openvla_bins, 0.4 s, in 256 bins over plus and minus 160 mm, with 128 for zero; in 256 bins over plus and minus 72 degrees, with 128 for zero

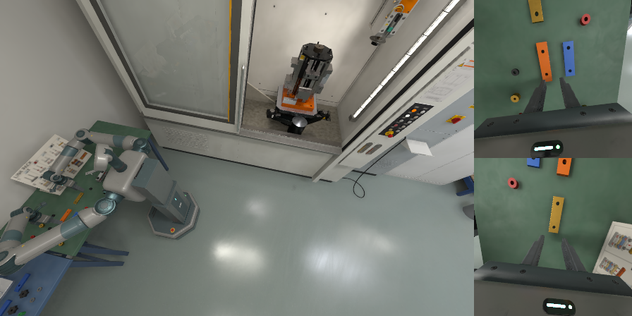R -1309 261 1414, -5 52 85, -98 -19 6, 46. L -1343 478 1274, -5 52 85, 98 19 -6, 36. Base. Camera 1460, 5 -52 -85

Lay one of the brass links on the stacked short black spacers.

123 155 114 128 128 128 91 101 189 95 128 128 128 72 128 128 128
